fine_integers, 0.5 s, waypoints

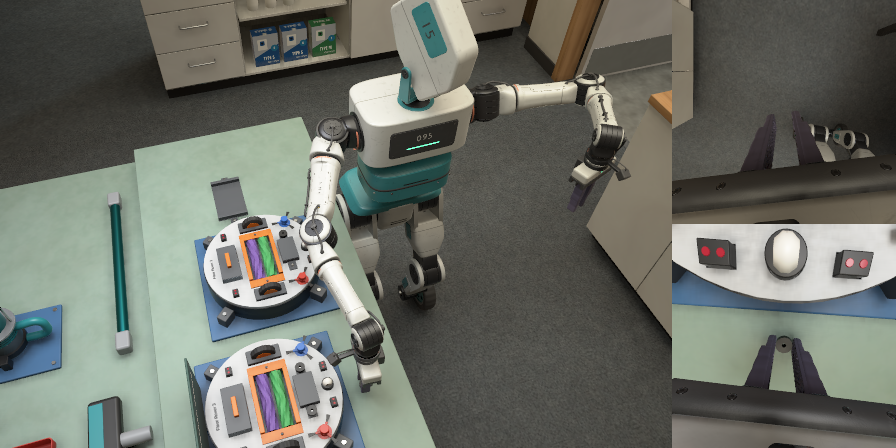R 624 -343 21, 0 0 -100, -99 10 0, 25. L 382 399 207, 0 0 -100, 32 -95 0, 25. Base. Camera 1210 -604 1440, -61 20 -77, 31 95 -1
62434,-34317,2119,20995,-23325,-11,2466,38241,39866,20737,30988,5162,-24,2517,0,0,0

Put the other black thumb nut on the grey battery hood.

62439,-34299,4640,20999,-23335,-2,0,38237,39868,20736,30974,5150,6,2517,-1,0,0
